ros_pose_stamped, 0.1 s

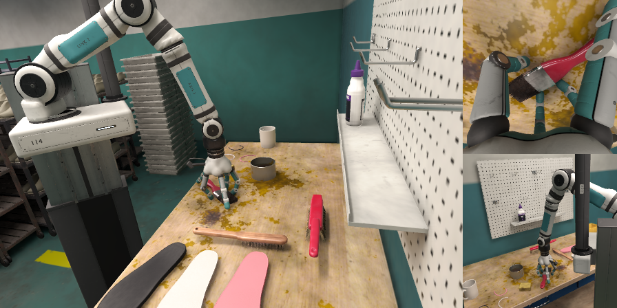R 224 451 15, 0 0 -100, -10 99 0, 66, tips 0 -40 147, 112 -37 130, 24 34 146, -24 34 146, -112 -37 130. Camera 1085 147 550, -85 36 -39, 42 90 -10
pose: {position: {x: 0.2242, y: 0.4505, z: 0.0149}, orientation: {x: 0.050, y: -0.999, z: 0.001, w: 0.001}}
gripper: {position: 0.0658}
thumb: {thumb_x: 0.0000, thumb_y: -0.0398, thumb_z: 0.1467}
index: {index_x: 0.1119, index_y: -0.0365, index_z: 0.1300}
middle: {middle_x: 0.0244, middle_y: 0.0336, middle_z: 0.1463}
ring: {ring_x: -0.0242, ring_y: 0.0336, ring_z: 0.1464}
little: {little_x: -0.1119, little_y: -0.0365, little_z: 0.1300}

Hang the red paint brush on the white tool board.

pose: {position: {x: 0.2242, y: 0.4506, z: 0.0149}, orientation: {x: 0.050, y: -0.999, z: 0.001, w: 0.001}}
gripper: {position: 0.0577}
thumb: {thumb_x: 0.0000, thumb_y: -0.0348, thumb_z: 0.1467}
index: {index_x: 0.1134, index_y: -0.0369, index_z: 0.1294}
middle: {middle_x: 0.0225, middle_y: 0.0311, middle_z: 0.1463}
ring: {ring_x: -0.0217, ring_y: 0.0296, ring_z: 0.1464}
little: {little_x: -0.1134, little_y: -0.0369, little_z: 0.1294}
